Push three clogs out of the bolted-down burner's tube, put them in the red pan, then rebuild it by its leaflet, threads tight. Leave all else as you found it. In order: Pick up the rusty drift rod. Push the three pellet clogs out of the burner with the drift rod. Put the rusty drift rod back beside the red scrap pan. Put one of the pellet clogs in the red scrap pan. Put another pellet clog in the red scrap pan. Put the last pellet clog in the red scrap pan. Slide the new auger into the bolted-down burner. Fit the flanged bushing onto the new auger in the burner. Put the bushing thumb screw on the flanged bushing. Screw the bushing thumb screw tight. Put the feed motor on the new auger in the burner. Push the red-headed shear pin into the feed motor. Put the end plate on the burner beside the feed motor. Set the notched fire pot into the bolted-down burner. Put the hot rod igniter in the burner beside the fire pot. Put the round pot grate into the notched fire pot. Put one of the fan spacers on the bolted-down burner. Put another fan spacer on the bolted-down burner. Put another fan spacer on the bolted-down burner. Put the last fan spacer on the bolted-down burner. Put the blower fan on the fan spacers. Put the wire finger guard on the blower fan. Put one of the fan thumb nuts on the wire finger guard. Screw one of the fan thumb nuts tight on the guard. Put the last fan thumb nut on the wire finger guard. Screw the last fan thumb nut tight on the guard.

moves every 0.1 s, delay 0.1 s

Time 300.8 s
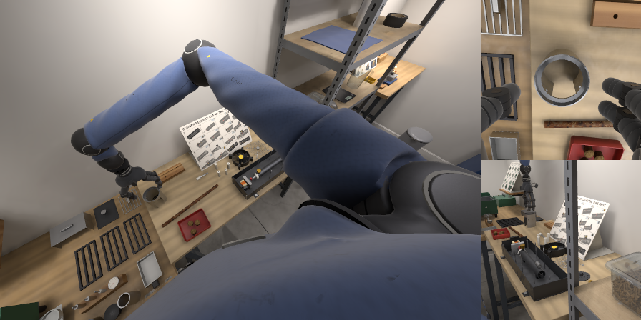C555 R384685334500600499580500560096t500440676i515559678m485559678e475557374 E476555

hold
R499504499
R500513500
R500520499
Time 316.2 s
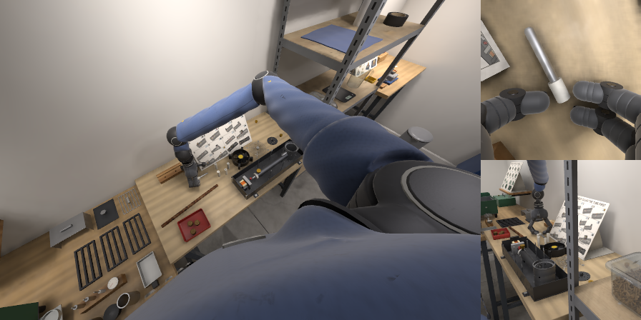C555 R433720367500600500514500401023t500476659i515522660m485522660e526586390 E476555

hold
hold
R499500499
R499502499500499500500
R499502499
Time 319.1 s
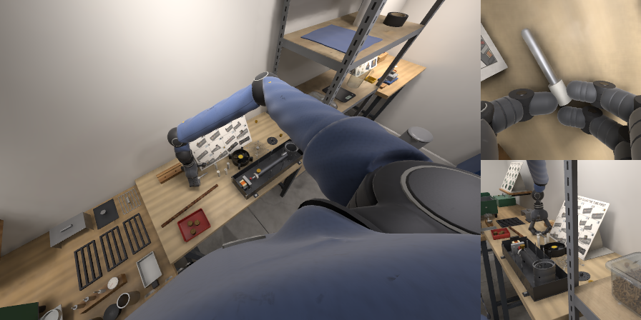C555 R433721367500600500515500401002t500486657i515515660m485505657e526587390 E476555

Rt500507497m500497499
Ri500489495
Rt500507497
R499499499i500488494m500499500
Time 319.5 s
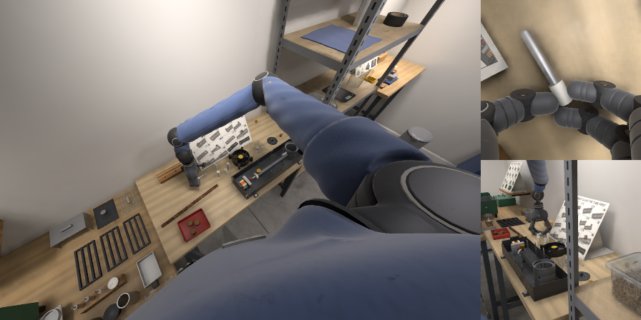C555 R433721367500600500515500401000t500487657i515515660m485503656e526587390 E476555

R499497499
R500487499
R503475499501500501500
R517470502502500501500
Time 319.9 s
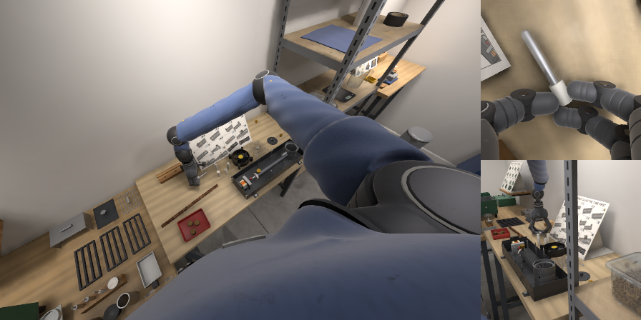C555 R434716367500600500515500401000t500487657i515515661m485502656e528584391 E476555

R533472505503500502500
R548478507504501502500
R555483508505501503500e558484507
R556486509505500503500
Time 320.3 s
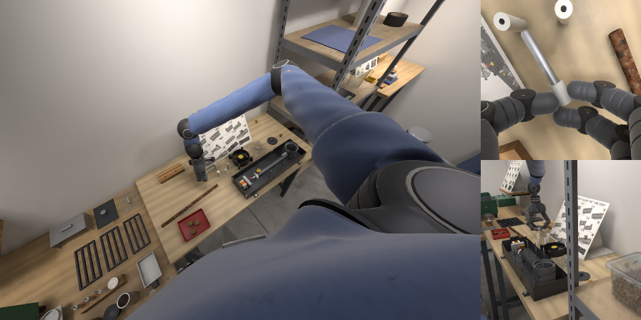C555 R452707371496600507514507401000t500487657i515515661m485502656e549576395 E476555

R555486509505500503500
R556486509505500502500
R557487508505500502500e567488493
R556486508505500503500e570486489
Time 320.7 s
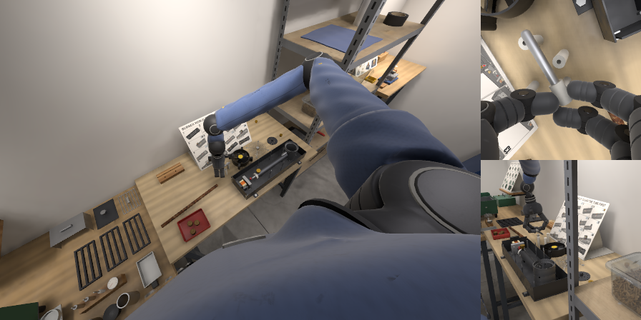C555 R476701375491599514514515402000t500487657i515515661m485502656e576571394 E476555

R556486508505501503500e572489484
R557486509505501503500e574490478
R556486509505500503500e575489473
R555486509505500503500
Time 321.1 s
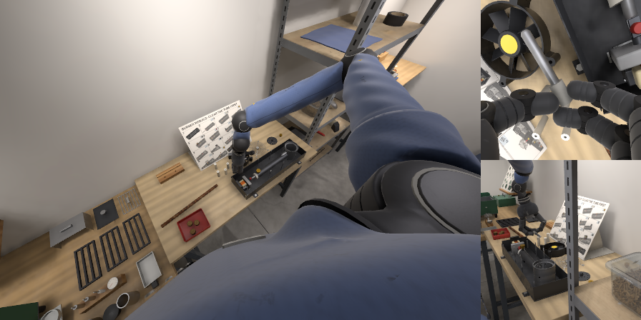C555 R500695380487597522512523404000t500487657i515515661m485502656e607566385 E476555

R554487508505500502500
R553487508505500502500t500506497i500487493m500499500
R551487508506501503500e570491453
R551487507505501503500
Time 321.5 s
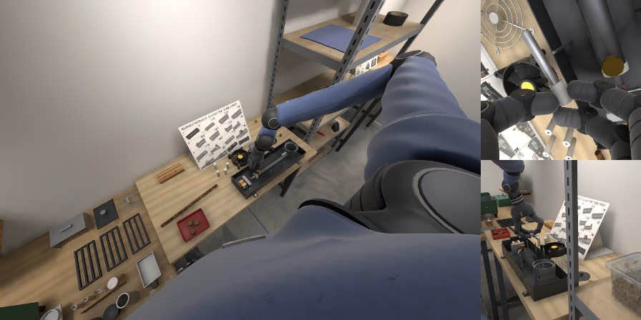C555 R523690384483594529511531406000t500487657i515515660m485502656e636562368 E476555

R551487508505500503500
R548494508505500503500
R544506507505500503500
R532520505504500502500
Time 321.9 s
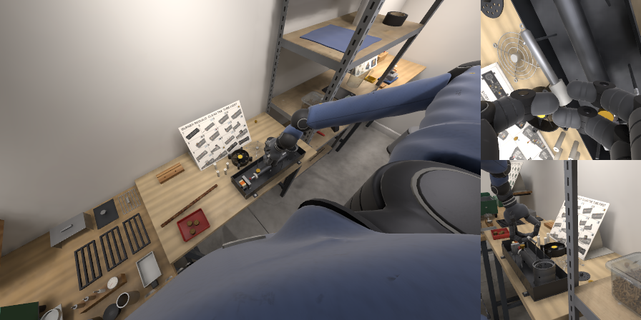C555 R543689388480591535509538408000t500487657i515515660m485502656e659560346 E476555

R516531502
R504533501e496509503
R498529499e494507508
R498519498
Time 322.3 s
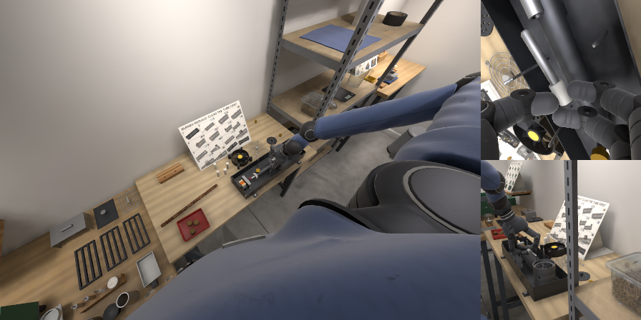C555 R547702389479591537509539408000t500487657i515515660m485502656e659564345 E476555

R500508497
hold
hold
hold
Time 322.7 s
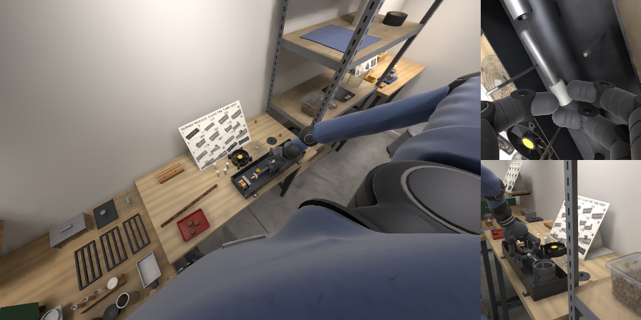C555 R548705389479590537509540409000t500487657i515515660m485502656e659564346 E476555

hold
hold
R498498499
R498498499t500506498i500486492
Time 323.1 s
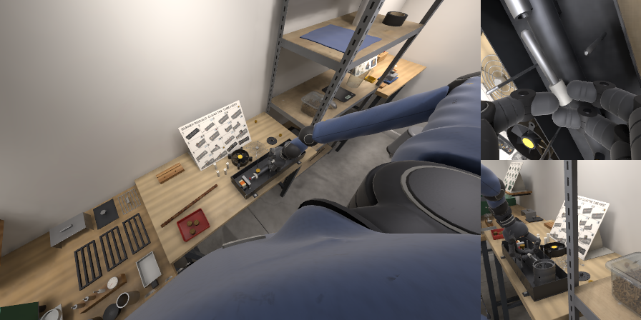C555 R547705389479590537509539409000t500487657i515515660m485502656e659565346 E476555

hold
hold
R502501501499504501500
R504503504498507502500
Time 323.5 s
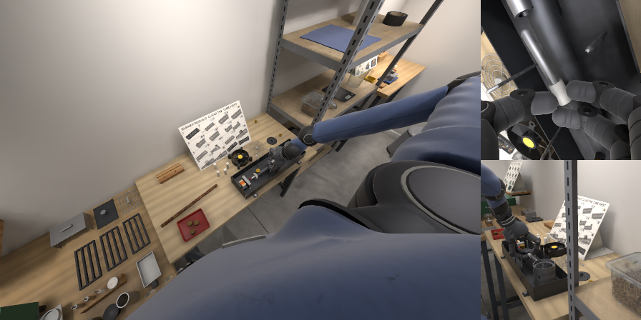C555 R548705389479591537506539408000t500486659i515514660m485502656e658565346 E476555

R503502503498505502500
hold
hold
hold
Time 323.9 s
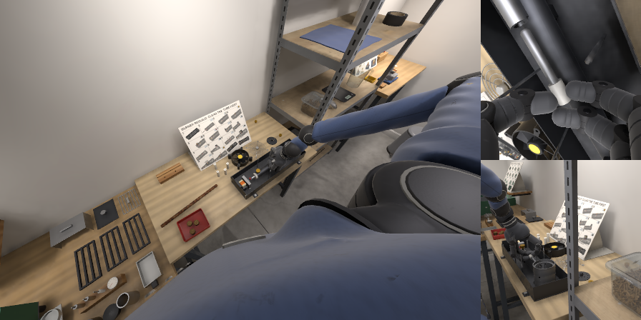C555 R548706390479591536502537407000t500485659i515514659m485502656e659565346 E476555

Rt500508496i500488494
hold
R500498498
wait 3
R501499499
R502499501
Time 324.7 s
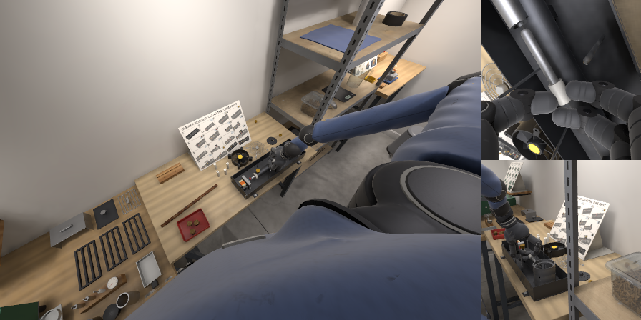C555 R549706390479591536502537407000t500486659i515514659m485502656e659565346 E476555

R503498502
R504498502
R504498502
R503498502
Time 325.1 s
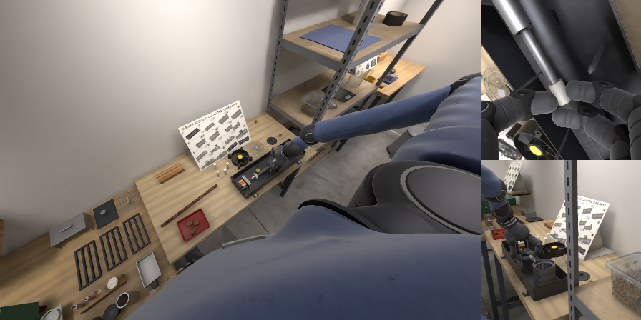C555 R550706391479591536502537407000t500486659i515514659m485502656e660564345 E476555

R503498502
R503498501
R504498501
R504499502
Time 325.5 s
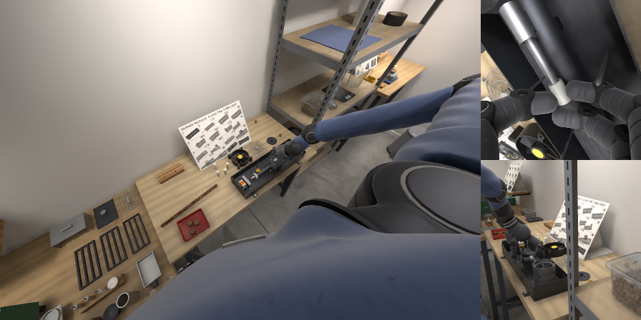C555 R552706393479591536502537407000t500486659i515514659m485502656e661564344 E476555

R504499502t500508495i500489495
R503498502
R502498501
R501498500
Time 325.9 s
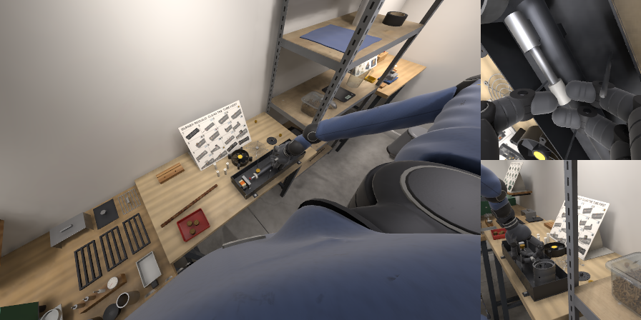C555 R554706394479591536502537407000t500486659i515514660m485502656e661564343 E476555

hold
hold
hold
Rt500504498i500494498
Rt500500499i500499500
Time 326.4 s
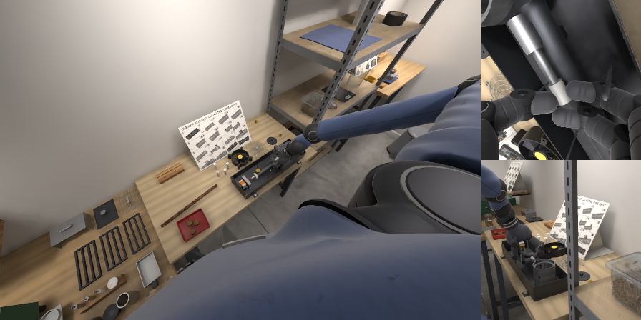C555 R554706394479591536502537407000t500486659i515514660m485502656e661564343 E476555

Rt500498500i500501500m500502500
Rt500497499i500503499m500503500
Rt500497499i500504499m500505500
Rt500494500i500507499m500512501
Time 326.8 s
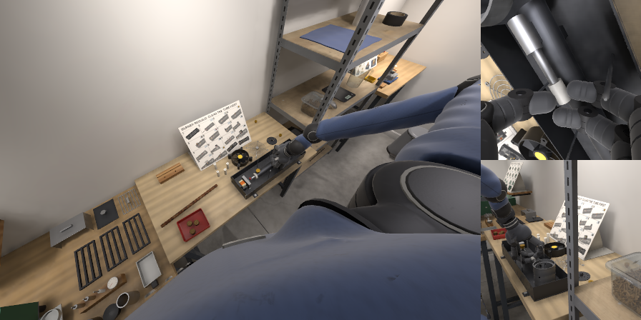C555 R554706394479591536502537407004t500483659i515516660m485503656e661564343 E476555

Rt500496500i500504500m500513503
Rt500498500i500501500m500511503
Rm500507503
hold
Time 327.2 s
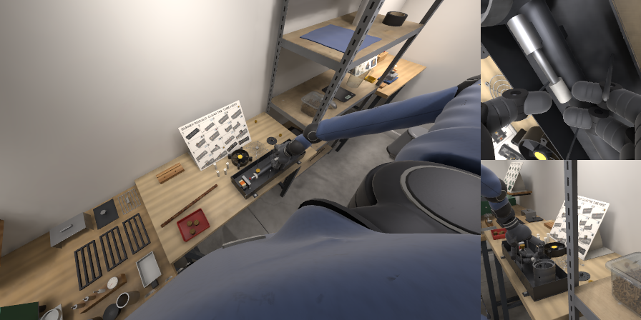C555 R554706394479591536502537407017t500479659i515520660m485516659e661564343 E476555

hold
Ri500499501
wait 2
R502488495
R504477491t500504500i500496500m500497500
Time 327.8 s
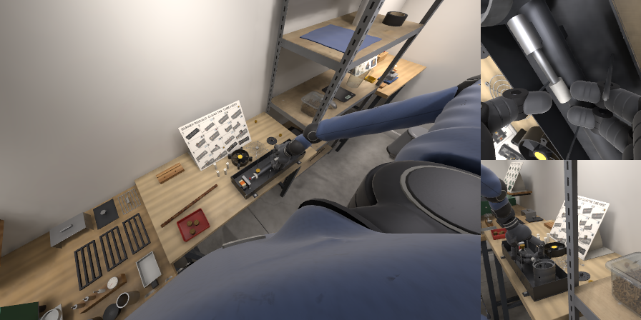C555 R554704393479591536502537407017t500479659i515519660m485518660e663563341 E476555

R504467490499496499500t500503499i500498499m500498499
R502463494498490497500t500503500i500497500m500497500
R500474498494480495500t500502499i500498499m500498499
R498489501491471493500t500504498i500496498m500496499
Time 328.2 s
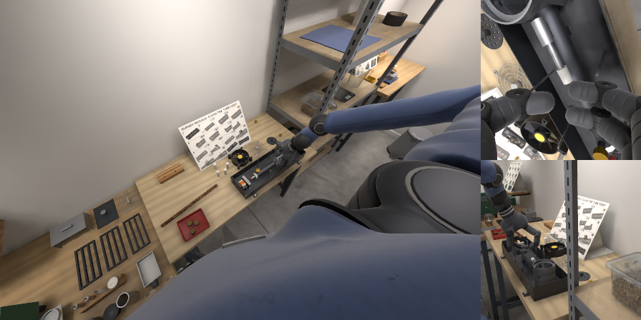C555 R556692391477593530517534408011t500482658i515516660m485516660e667559336 E476555

R497497503490466491500t500500499i500499500m500499500e486495522
R497498503490465491500t500502499i500498499m500498499
R497498502491465490500t500499502i500501501m500502501
R498498500492465489500i500501501e469495537
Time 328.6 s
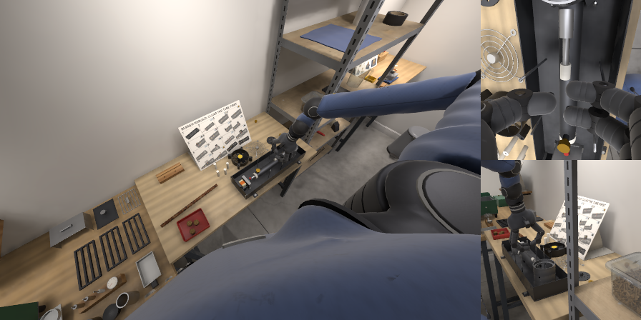C555 R555691391481598506564517425007t500484657i515514659m485514659e659557346 E476555

R497497500494466488500
R496497501496465487500
R496498500497465486500
R496498500498465486500
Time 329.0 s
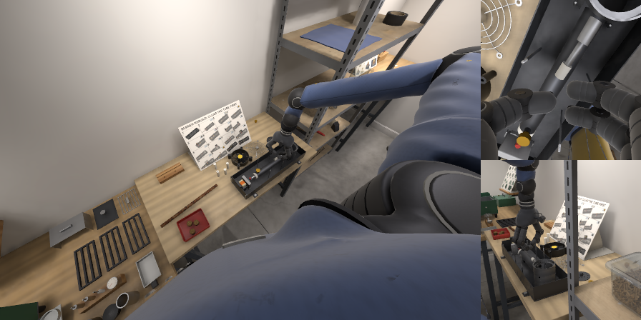C555 R555690392495600495592502460009t500483659i515515660m485516660e649555357 E476555

R496498499500466486500e459493534
R497499498502465486500
R497498498504465487500
R497499497505465488500
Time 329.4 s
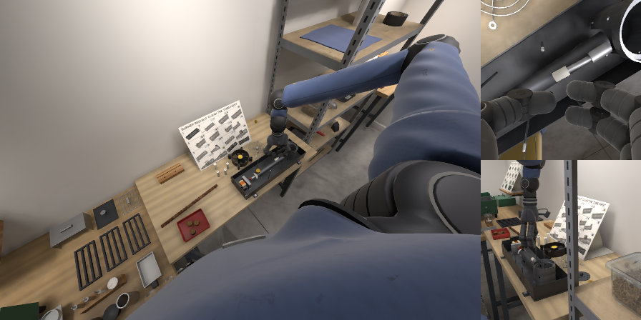C555 R555691391519598501597481515010t500483659i515515660m485516660e630553373 E476555

R497499497506465488500e471498519
R497503497507467489500
R498516498505477492500
R500529499503488495500
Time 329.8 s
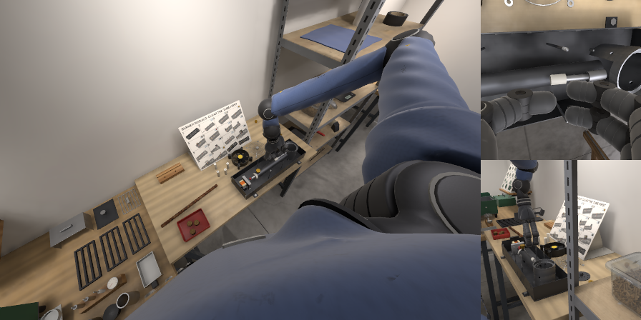C555 R554692392528594518579467551010t500483659i515515660m485516660e622553379 E476555

R502530500
R502524500
R502512499
R500502499
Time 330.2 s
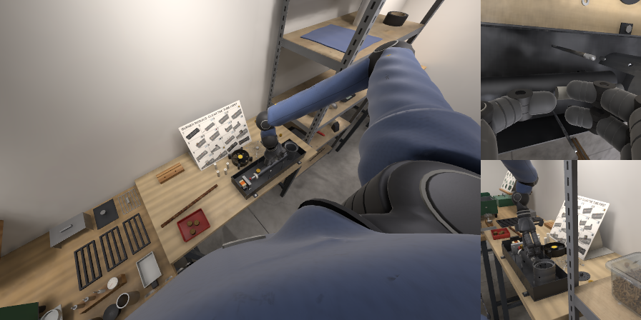C555 R555704392530593521575463555010t500483659i515515660m485516660e616560381 E476555

R499498498
hold
R500499499500499500500
R504499502
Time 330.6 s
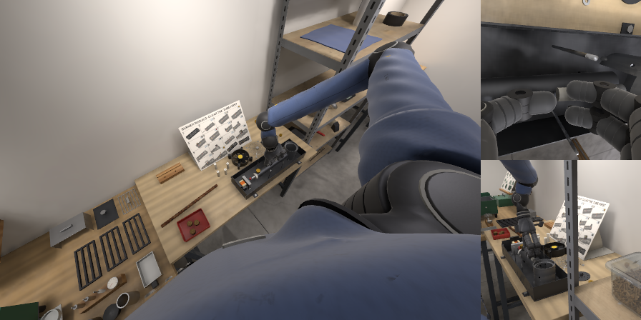C555 R555704392529593522575464556010t500483659i515515660m485516660e617560381 E476555

R508500505
R510499506501500501500e513498492
R511498507e514496492
R510498507
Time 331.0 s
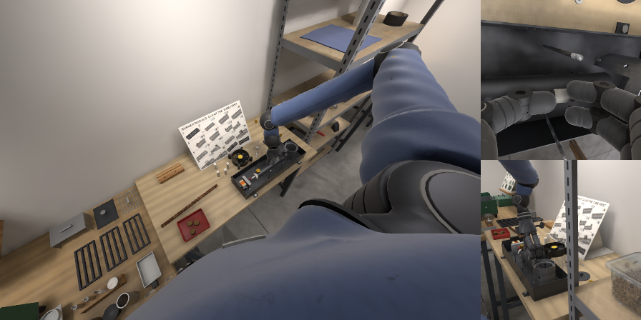C555 R559705395528593522575464556010t500483659i515515660m485516660e621559379 E476555

R509498507
R505498504
hold
hold
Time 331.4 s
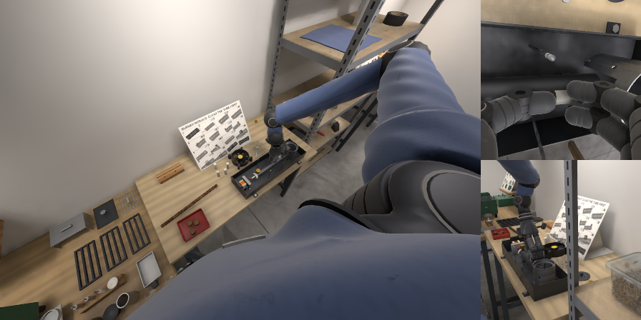C555 R562704398528593522575464556010t500483659i515515660m485516660e624559377 E476555

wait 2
R501498499
R502498500
R503498501
R503499502
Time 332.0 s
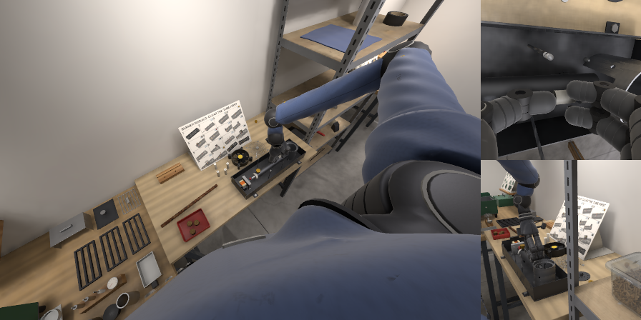C555 R562704398528593523575464556010t500483659i515515660m485516660e625559376 E476555

R503499502
R503498501
R503498500500500499500
hold
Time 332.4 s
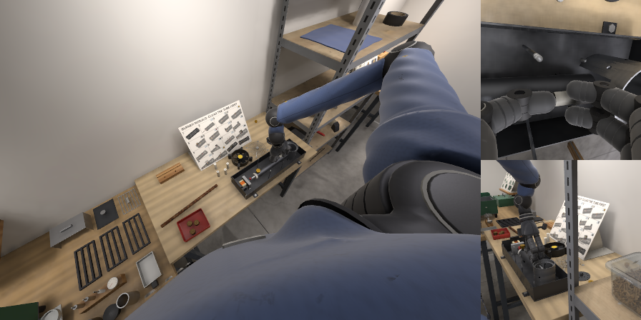C555 R564704399528593522575464556011t500482659i515515660m485516660e625558376 E476555

R499499498500500500500t500502499
hold
Rt500502499
hold
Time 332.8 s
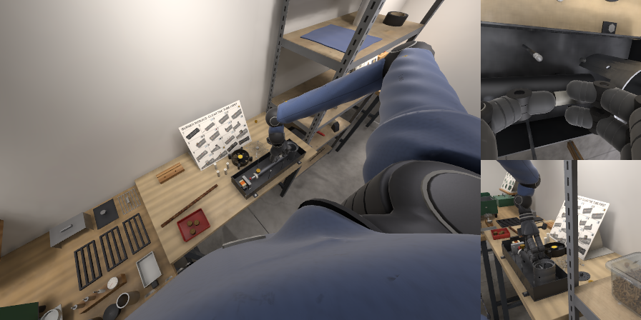C555 R564704399528593522575464556011t500482659i515515660m485516660e625558376 E476555

hold
Rt500502499
hold
R500493499
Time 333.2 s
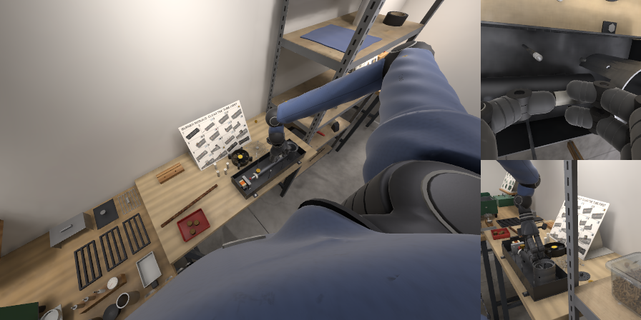C555 R564704399528593522575464556010t500482659i515515660m485516660e625558376 E476555

R499483498
R498470499t500496499i500506500m500505500
R497457502500501500500t500495499
R497461514498505503500t500495500i500505500
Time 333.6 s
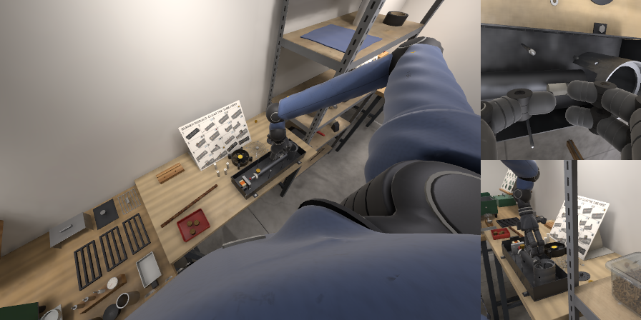C555 R563693399528593522575464556016t500480658i515519660m485519660e629553374 E476555

R496483534496512506500e508491496
R496503549494517509500e501499500
R495512555494518511500e497505502
R496515555495517512500
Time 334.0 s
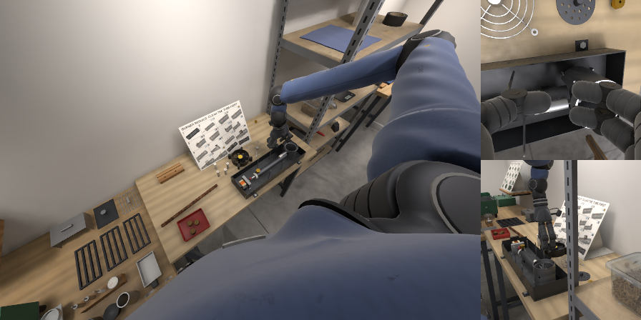C555 R562692418520598510589478540020t500478658i515521660m485521660e629552374 E476555

R496514554496517512500
R496514551497517512500
R497517546498516511500
R498519536499512509500e486516508
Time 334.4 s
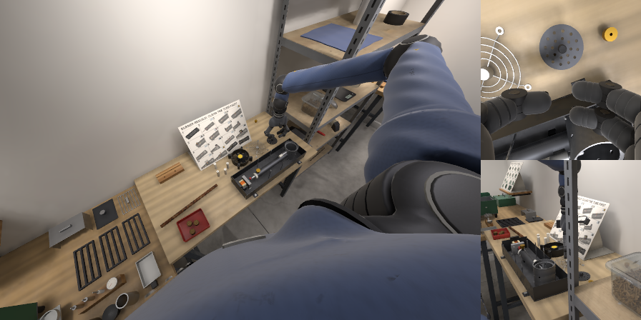C555 R560699439505600500598495517020t500478658i515521660m485521660e625557376 E476555

R498520519
R499517504501502502500
hold
R500500498
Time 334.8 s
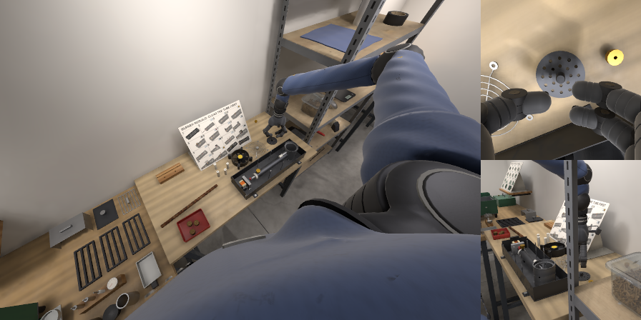C555 R560706444500600499599500512020t500478658i515521660m485521660e622561377 E476555

hold
hold
R499507499
R499516499
